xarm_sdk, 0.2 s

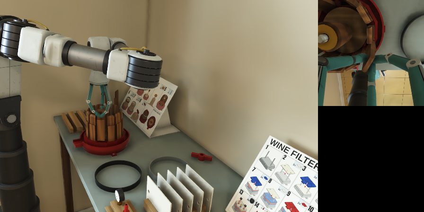R 318 -188 195, 3 2 -100, -76 -65 -3, 4, tips 0 -13 199, 5 4 198, -3 4 199. Base. Camera -320 -1073 674, 70 61 -37, 67 -74 6
arm.set_servo_cartesian([317.7, -187.7, 195.2, -178.0, 0.0, -49.1])
arm.set_gripper_position(18)
arm.move_thumb(0.0, -13.3, 198.7)
arm.move_index(5.1, 3.7, 198.3)
arm.move_middle(-3.4, 3.6, 198.8)
base.move(0.0, 0.0, 0.0)

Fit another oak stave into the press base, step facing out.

arm.set_servo_cartesian([321.8, -184.3, 191.7, -178.0, -0.1, -49.7])
arm.set_gripper_position(13)
arm.move_thumb(0.0, -2.0, 194.8)
arm.move_index(-8.2, -5.3, 191.8)
arm.move_middle(10.2, -6.5, 192.1)
